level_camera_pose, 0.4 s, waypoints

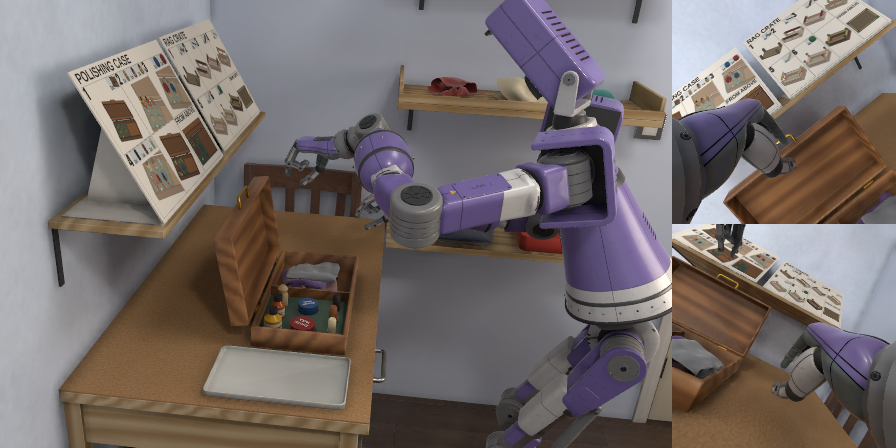R 115 711 1697, -72 69 -10, -69 -72 8, 15, tips 15 26 124, 15 68 125, 6 44 75, -10 40 66. L -65 501 1439, -43 89 13, 85 45 -26, 14, tips 15 -26 124, 16 -67 126, 6 -44 74, -10 -40 66. Base. Camera 826, 2 39 92, 100 -5 0
R529678674428569490431428508015t500500500i500500500m500500500r500500500 L484625610457589513585545474014t500500500i500500500m500500500r500500500 B500500500

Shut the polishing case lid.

Rm499500500 L465626607455589507588546487014
